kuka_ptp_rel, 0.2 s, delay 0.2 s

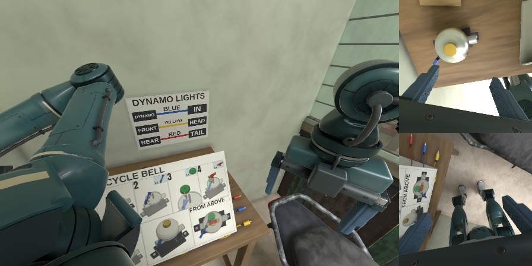R joints 106 15 -82 105 -72 97 -88, 352 6 337, 0 0 -100, 0 -100 0, 110. L joints 116 44 82 127 81 70 -138, -44 520 202, 0 0 -100, 55 -83 0, 79. Torso joints 488. Base. Camera 100 55 589, 68 53 -51, 62 -79 0

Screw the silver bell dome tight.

END
